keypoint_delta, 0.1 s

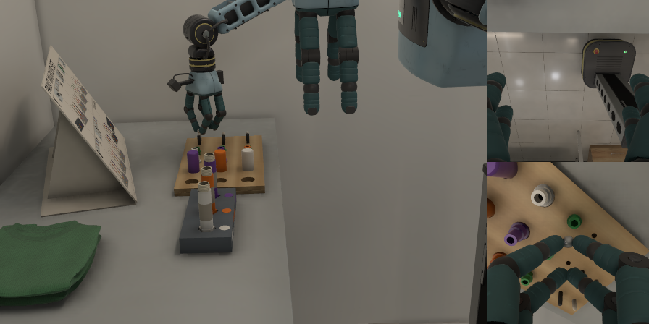R -107 473 1447, -1 100 0, -62 0 78, 8, tips 19 -11 131, 19 13 131, -19 6 130, -19 -7 131. L 80 183 686, 0 100 0, 2 0 100, 112, tips 19 66 131, 19 -66 131, -19 -66 131, -19 66 131. Base. Camera 560, -2 37 93, 100 4 0

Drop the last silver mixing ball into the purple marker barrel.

R508474441497499505507499493t500502499i500497499m500497499r500503498 L500500500500500500500500500
